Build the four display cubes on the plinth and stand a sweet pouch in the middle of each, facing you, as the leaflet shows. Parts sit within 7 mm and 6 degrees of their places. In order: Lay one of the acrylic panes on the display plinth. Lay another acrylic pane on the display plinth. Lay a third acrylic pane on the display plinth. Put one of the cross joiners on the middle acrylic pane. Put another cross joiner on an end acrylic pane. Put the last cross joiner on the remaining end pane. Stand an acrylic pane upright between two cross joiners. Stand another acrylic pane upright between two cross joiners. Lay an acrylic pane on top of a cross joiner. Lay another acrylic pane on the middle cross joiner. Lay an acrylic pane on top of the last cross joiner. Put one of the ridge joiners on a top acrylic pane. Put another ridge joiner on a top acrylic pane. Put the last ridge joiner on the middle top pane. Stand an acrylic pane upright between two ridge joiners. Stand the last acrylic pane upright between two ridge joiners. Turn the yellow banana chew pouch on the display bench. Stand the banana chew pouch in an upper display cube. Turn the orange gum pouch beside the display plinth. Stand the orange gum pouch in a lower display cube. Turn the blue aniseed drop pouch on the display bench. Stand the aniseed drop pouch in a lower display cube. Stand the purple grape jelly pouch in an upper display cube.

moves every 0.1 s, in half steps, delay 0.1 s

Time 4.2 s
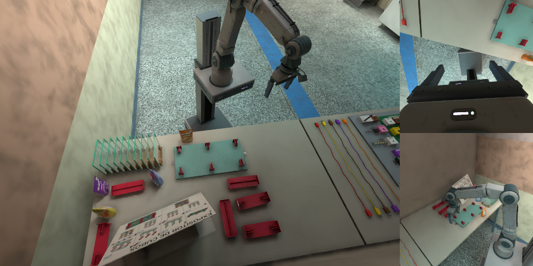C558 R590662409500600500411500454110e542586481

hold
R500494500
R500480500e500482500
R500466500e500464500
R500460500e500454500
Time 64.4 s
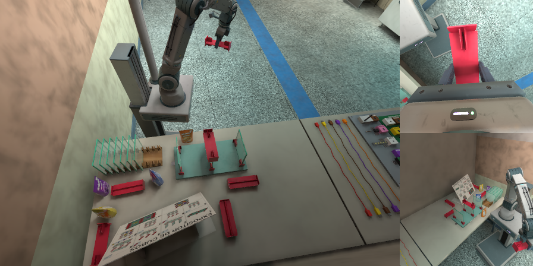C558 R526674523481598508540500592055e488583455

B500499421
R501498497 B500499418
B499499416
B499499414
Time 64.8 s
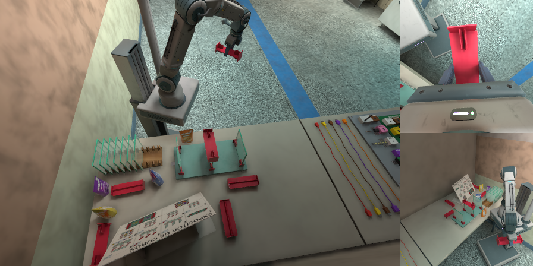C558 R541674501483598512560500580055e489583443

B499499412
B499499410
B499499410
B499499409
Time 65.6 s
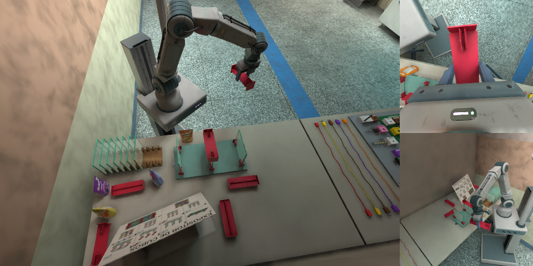C558 R554674445492598519591500541055e480583420

B499498418
B499498422
B498498425
B498498429
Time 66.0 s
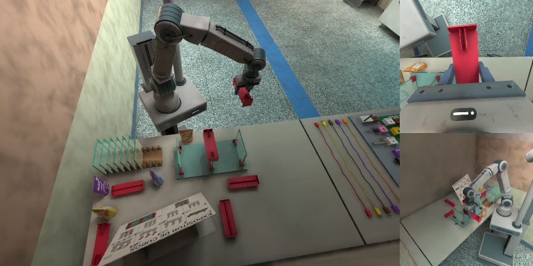C558 R551674418496598521598500519055e472583411

B499498433
R500500500 B499498438
R500500500 B499498445
B498498451
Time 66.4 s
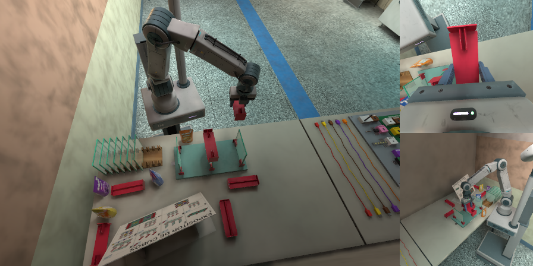C558 R543674397500598521600500500055e464583405

B498498456
B498498462
R501500502 B499498467
B499498474
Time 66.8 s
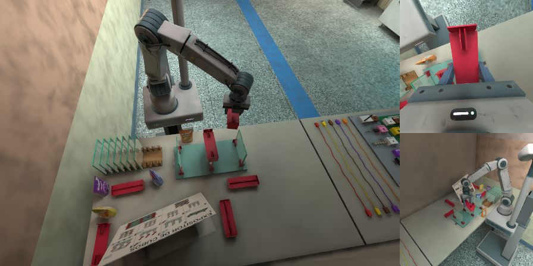C558 R535674384503598521599500487055e458583402

B499498482
B499498489
R501498502
hold
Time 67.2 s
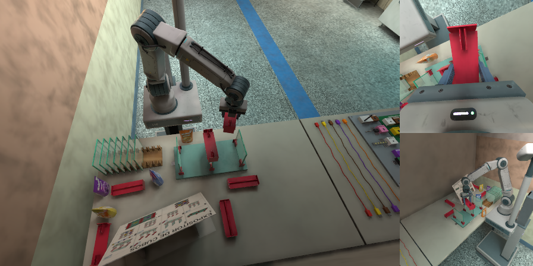C558 R533674381504598521599500483055e456583401

hold
hold
hold
R511510487502498499500 B500500500
R525522471506494499500
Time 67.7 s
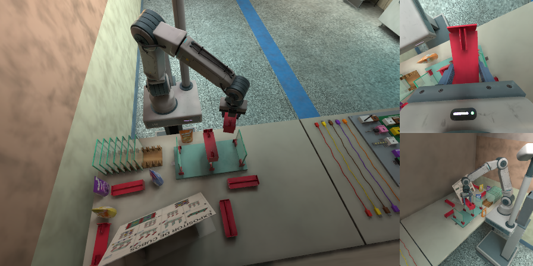C558 R533674381504598521599500483055e456583401

R542540457508486498500
R553552453509478495500
R560558451504470495500
R560560449498468497500
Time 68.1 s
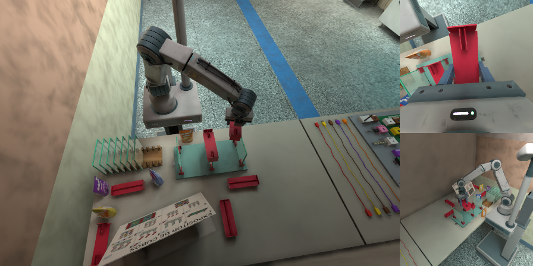C558 R541681374503597526600499492055e462591387

R551552456493472500500
R536542467489480502500
R518534483491488501500
R506532494
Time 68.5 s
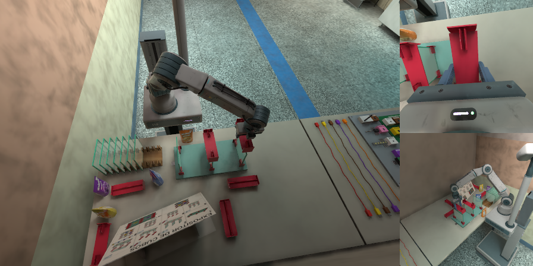C558 R552693364498598522599499513055e475604375

R499522498498500501500
hold
hold
R500498500
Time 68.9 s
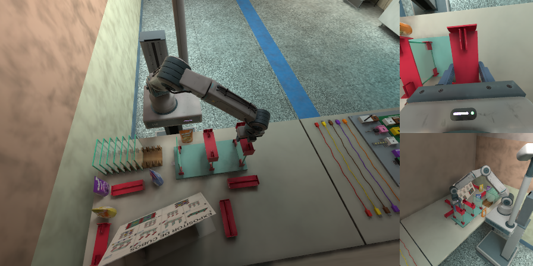C558 R552697364497598521599500514055e476605374

hold
hold
hold
R499500503
R498502504499500498500
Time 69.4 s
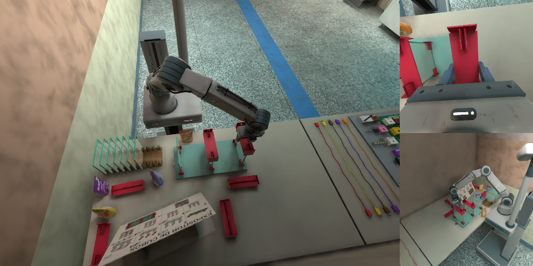C558 R552697364497598521599500514055e476605374

R498504504
R497506502
R499508498
R499510498
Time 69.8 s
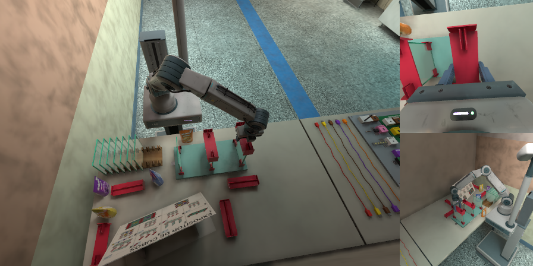C558 R552698365498598520599499514055e475604374

R500510500
R499512503
R500512500
R500512500
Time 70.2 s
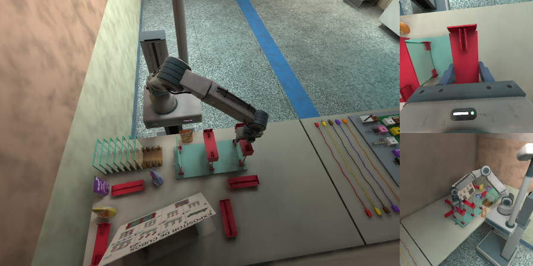C558 R552700364498598520599499514055e476605374

R500510500
R500512500
R500512500
R498512501
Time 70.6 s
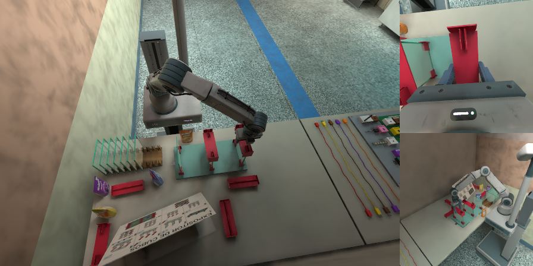C558 R552703364498598520599499514055e477606373

R497510499
R499508498
hold
hold
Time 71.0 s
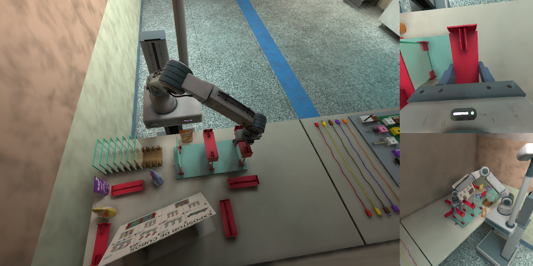C558 R552705364498598521599499514055e477607372

hold
R500502500500500500521
hold
hold
hold
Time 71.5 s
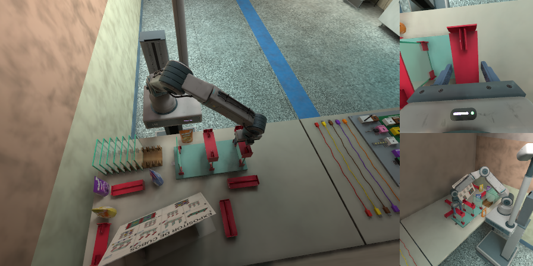C558 R552705364498598521599499514076e477607372

R498484501
R500460500
R497442499
R494438497500502500500
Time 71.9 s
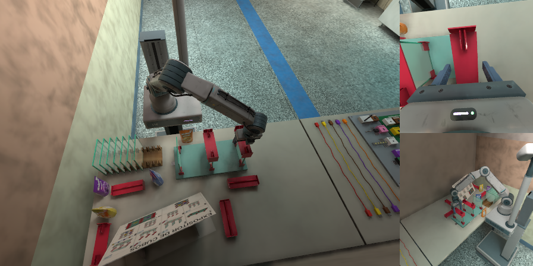C558 R552702364498598521599499514076e476606373

R478440485500510500506
R456444468500520500500
R429452449501530502500
R407462436502538503500
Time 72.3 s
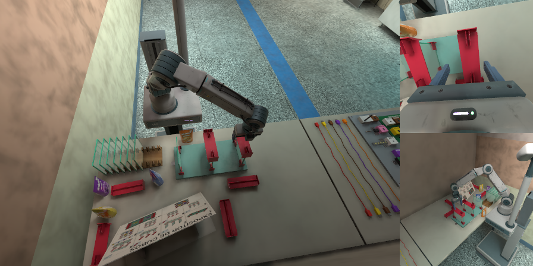C558 R547689361500598520600499507082e470600377

R394474430503544505500
R389484428502548508500
R389496428503550510500
R389504428502552511500
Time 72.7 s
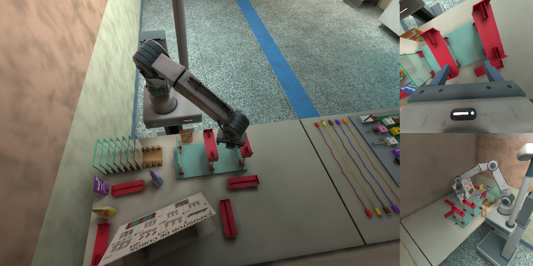C558 R527683347503598521597502477082e457594380

R387510429502552511500
R386514432501552513500
R386516432501552513500
R386516432498552513500
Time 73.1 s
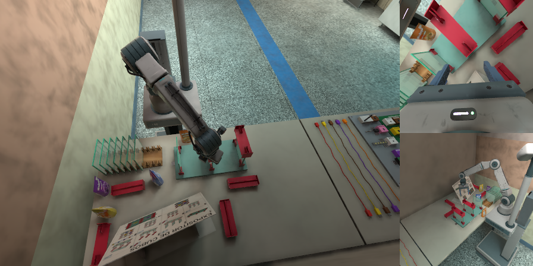C558 R503685332503598522581510443082e448592380

R385514433496552514500
R385512433496552514500
R384512431495552512500
R384510431494552510500
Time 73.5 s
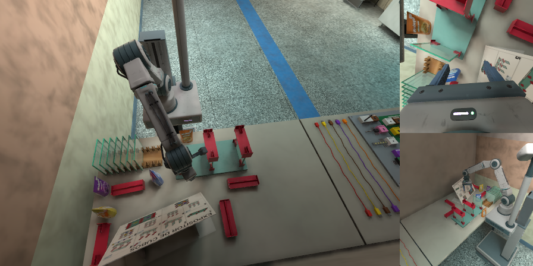C558 R480688318502598519553515417082e442594378

R383506434492552510500
R383506434492552510500
R385504433491552508500
R385504433491552508500
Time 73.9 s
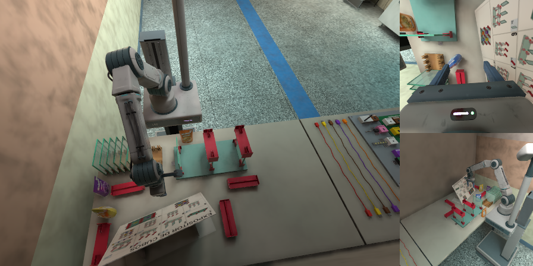C558 R456690304502599514517513402082e436596374

R385504433490552506500
R385506430489552504500
R384506429488554503500
R385510430488556503500
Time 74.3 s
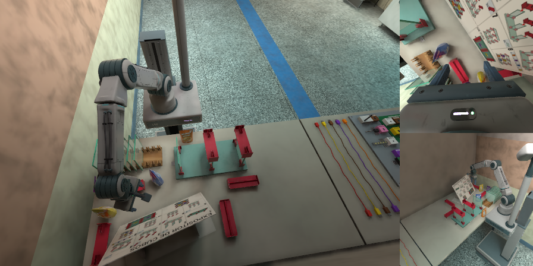C558 R432691289502600507479507402082e429602369

R387516429487558501500
R390522427486560499500
R394532425486562496500
R398544425486564496500
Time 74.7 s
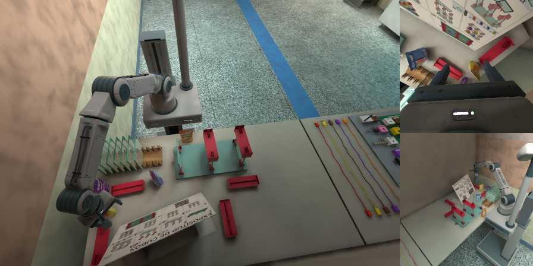C558 R408694274502600497441499419082e421613360

R410562425485566495500
R425580428484568493500
R448596435485566490500
R477604441487558489500
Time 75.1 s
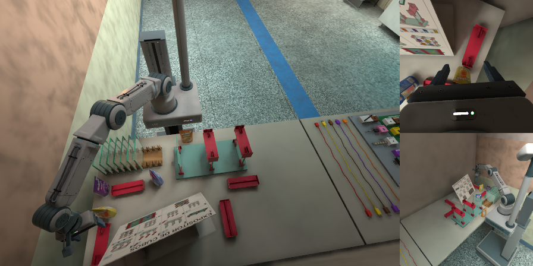C558 R389706259502599487410496456082e413634350

R495596456490544492500
R505578476494528494500
R504550491496514498500
R503522498
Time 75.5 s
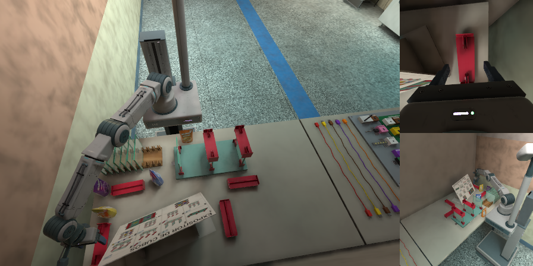C558 R386725250503598480401500488082e411653345

R502506499
hold
hold
hold
R501518502
